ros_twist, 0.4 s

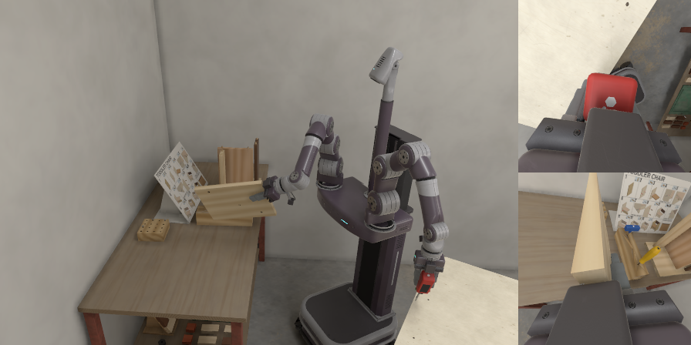R 516 -81 1051, 58 -64 -50, -52 -77 38, 22. L 90 481 873, 0 0 -100, 77 -64 0, 46. Base. Camera 1125 1264 1908, -38 -81 -45, -90 43 0

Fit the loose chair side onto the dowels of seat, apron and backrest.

right_twist: {linear: {x: 0.001, y: -0.008, z: 0.039}, angular: {x: 0.69, y: -0.58, z: -0.51}}
right_gripper: {position: 0.000}
left_twist: {linear: {x: 0.000, y: 0.000, z: 0.000}, angular: {x: 0.00, y: 0.00, z: 0.00}}
left_gripper: {position: 0.036}
cmd_vel: {linear: {x: 0.000, y: 0.000}, angular: {z: 0.000}}
